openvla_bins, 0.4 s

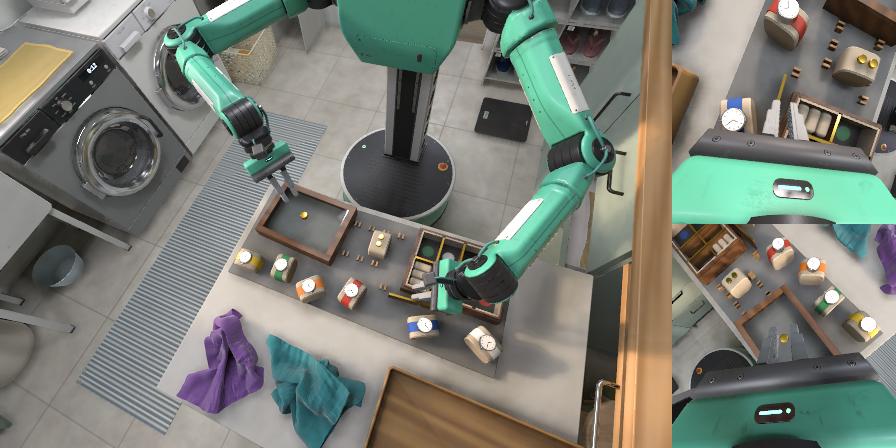R -118 -75 823, 44 77 46, -81 56 -17, 18. L 199 165 783, -44 30 85, 18 -89 41, 13. Camera 884, -12 -44 -89

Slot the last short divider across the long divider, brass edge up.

128 128 128 128 128 128 41 121 136 133 132 137 147 30
